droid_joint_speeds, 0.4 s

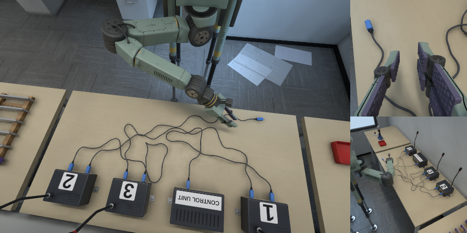R joints 67 103 -96 141 -89 24 3, 589 201 830, 24 75 -61, 95 -31 0, 26. Torso joints 568. Base. Camera 867 -8 1495, -37 -7 -93, -13 99 -2

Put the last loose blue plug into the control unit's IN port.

[-0.39, -0.21, -0.01, -0.14, 0.35, 0.19, -0.59, 0.78, 0.000, 0.000, 0.000, 0.000]
